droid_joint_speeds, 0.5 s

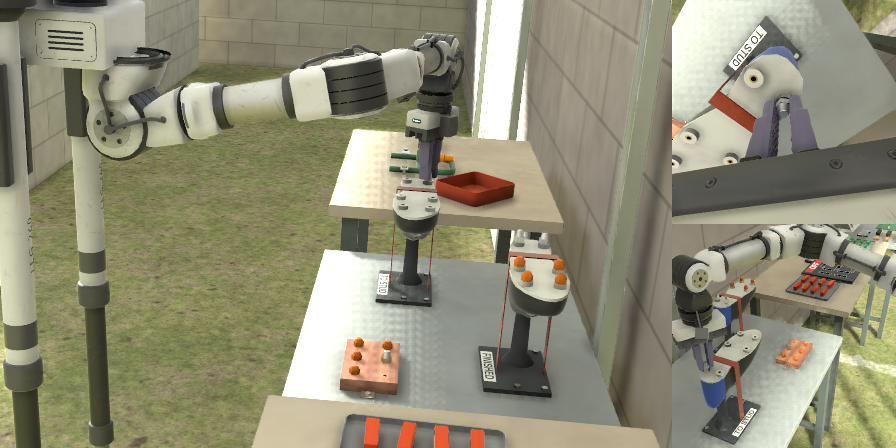R joints 10 104 -91 86 104 -90 107, 714 316 912, 0 0 -100, 52 85 0, 13. Torso joints 563. Base. Camera 694 -1419 1390, -8 94 -32, 99 10 5

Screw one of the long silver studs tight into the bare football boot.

[0.00, 0.00, 0.00, 0.00, 0.00, 0.00, 0.11, 1.00, 0.000, 0.000, 0.000, 0.000]
